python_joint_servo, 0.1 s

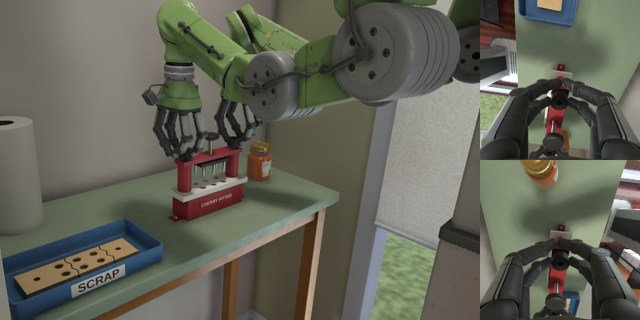R joints -24 -13 68 58 120 148 -43, 464 -29 968, 0 0 -100, -99 -12 0, 0, tips 18 -10 143, 18 4 141, -18 21 146, -18 -20 146. L joints -7 -27 84 52 125 141 -41, 461 151 968, -1 0 -100, 99 12 -1, 0, tips 18 10 143, 18 -5 141, -18 -21 146, -18 19 146. Torso joints 779. Base. Camera -201 660 1246, 65 -68 -33, -71 -70 6
right.servo_j([-0.417, -0.221, 1.185, 1.007, 2.089, 2.582, -0.754])
right.gripper.move(0.000)
right.move_thumb(0.018, -0.010, 0.143)
right.move_index(0.018, 0.004, 0.141)
right.move_middle(-0.018, 0.021, 0.146)
right.move_ring(-0.018, -0.020, 0.146)
left.servo_j([-0.123, -0.476, 1.473, 0.908, 2.189, 2.459, -0.708])
left.gripper.move(0.000)
left.move_thumb(0.018, 0.010, 0.143)
left.move_index(0.018, -0.005, 0.141)
left.move_middle(-0.018, -0.021, 0.146)
left.move_ring(-0.018, 0.019, 0.146)
torso.move(0.779)
base.move(0.000, 0.000, 0.000)

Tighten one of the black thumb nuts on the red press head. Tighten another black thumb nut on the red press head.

right.servo_j([-0.429, -0.224, 1.143, 1.085, 2.014, 2.672, -0.276])
right.gripper.move(0.017)
right.move_thumb(0.018, -0.017, 0.146)
right.move_index(0.018, 0.015, 0.145)
right.move_middle(-0.018, 0.015, 0.144)
right.move_ring(-0.018, -0.016, 0.145)
left.servo_j([-0.126, -0.453, 1.512, 0.828, 2.222, 2.408, -1.209])
left.gripper.move(0.018)
left.move_thumb(0.018, 0.017, 0.146)
left.move_index(0.018, -0.016, 0.145)
left.move_middle(-0.018, -0.016, 0.145)
left.move_ring(-0.018, 0.015, 0.145)
torso.move(0.776)
